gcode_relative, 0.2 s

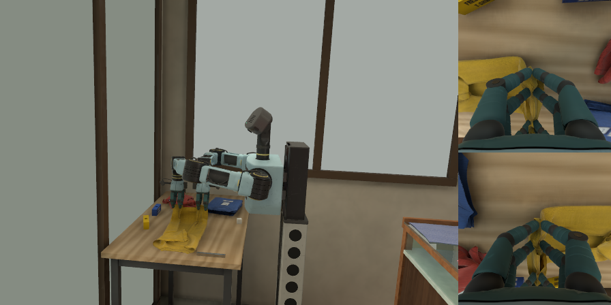R 340 -80 885, 0 0 -100, 3 100 0, 0, tips 19 0 131, 19 16 131, -19 13 130, -19 -3 131. L 471 -83 886, 1 0 -100, -3 -100 0, 0, tips 18 4 131, 19 -11 131, -19 -13 130, -19 4 131. Base. Camera 106 1635 1450, 6 -99 -16, -100 -7 4

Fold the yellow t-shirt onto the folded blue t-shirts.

T1 G91 G1 X0.2 Y20.6 Z11.4 A0.0 B0.0 C0.0 S0.5
T2 G91 G1 X0.4 Y20.8 Z11.0 A0.0 B0.0 C0.0 S0.3
